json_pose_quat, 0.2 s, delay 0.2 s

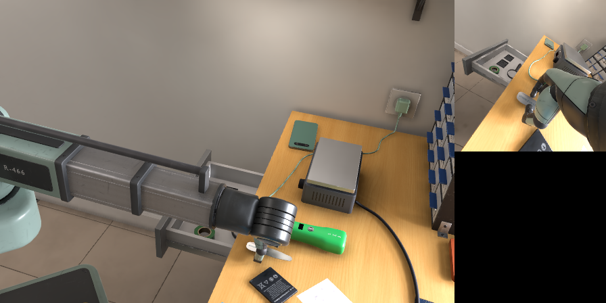R 562 -342 259, -6 7 -100, 71 71 1, 9, tips 18 29 107, 18 63 108, 6 43 68, -10 41 60. Camera 149 -921 1017, 39 72 -58, 89 -45 5
{"arm": {"position": [0.562, -0.342, 0.259], "rotation": [0.039, -0.381, -0.924, -0.020], "gripper": 0.009, "thumb": [0.018, 0.029, 0.107], "index": [0.018, 0.063, 0.108], "middle": [0.006, 0.043, 0.068], "ring": [-0.010, 0.041, 0.060]}}

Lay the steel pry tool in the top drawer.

{"arm": {"position": [0.561, -0.340, 0.279], "rotation": [0.039, -0.389, -0.920, -0.021], "gripper": 0.000, "thumb": [0.017, 0.033, 0.104], "index": [0.019, 0.057, 0.106], "middle": [0.006, 0.043, 0.064], "ring": [-0.010, 0.042, 0.057]}}
